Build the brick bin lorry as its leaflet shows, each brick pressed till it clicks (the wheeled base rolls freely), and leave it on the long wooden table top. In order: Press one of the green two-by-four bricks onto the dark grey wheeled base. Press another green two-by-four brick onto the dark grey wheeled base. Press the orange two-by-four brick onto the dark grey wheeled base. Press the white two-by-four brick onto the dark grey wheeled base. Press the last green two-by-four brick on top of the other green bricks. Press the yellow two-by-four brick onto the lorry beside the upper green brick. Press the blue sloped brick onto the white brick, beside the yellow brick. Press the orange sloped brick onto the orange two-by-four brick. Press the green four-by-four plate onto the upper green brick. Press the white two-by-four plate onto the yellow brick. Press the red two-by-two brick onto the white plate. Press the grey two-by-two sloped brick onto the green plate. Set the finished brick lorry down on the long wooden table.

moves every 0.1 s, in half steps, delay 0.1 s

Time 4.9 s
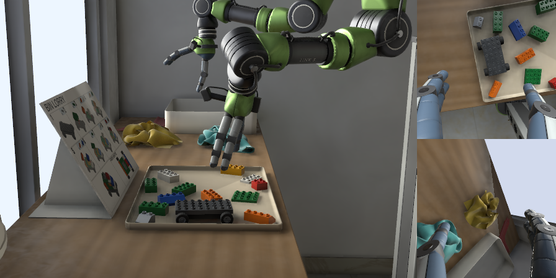C513 R473553726442581512426442534126t500425646i512574647m488574647e569504690 L508575542481598505525500597126t500575645i512426647m488426647e589511564

B544452521
B544451522
B543453521
B539457519
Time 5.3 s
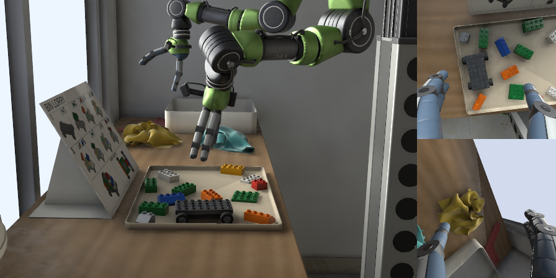C513 R449554740442581508423443529126t500425646i512574647m488574647e549504709 L496575558481598504519500598126t500575645i512426647m488426647e577511584

B533463516
B526470513
B517480509
B509490504
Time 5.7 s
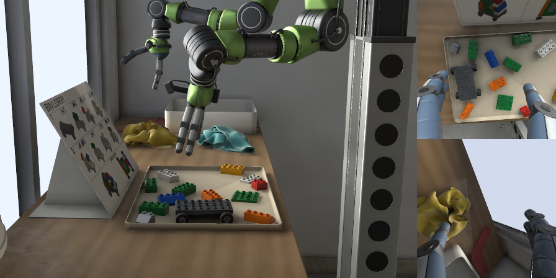C513 R435554747442581505422443526126t500425646i512574647m488574647e536504720 L488575568481598503515500599126t500575645i512426647m488426647e568511597

hold
hold
hold
hold
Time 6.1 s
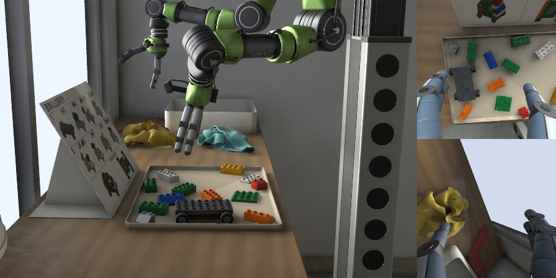C513 R435553746442581506423442526126t500425646i512574647m488574647e535504720 L489575567480598503515500599126t500575645i512426647m488426647e568511597

hold
hold
hold
hold
